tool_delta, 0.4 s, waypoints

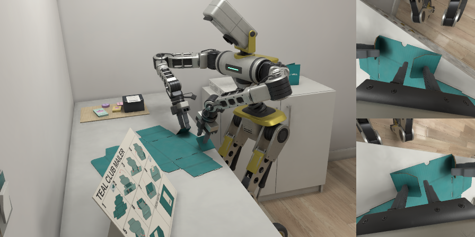R 2 682 1617, 22 91 -36, 46 -42 -78, 41. L 79 683 1488, -21 91 36, 47 42 -78, 40. Base. Camera 1534, -2 37 93, 100 5 0

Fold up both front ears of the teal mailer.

R500501521490500500500 L500498521510500500499 B500500500
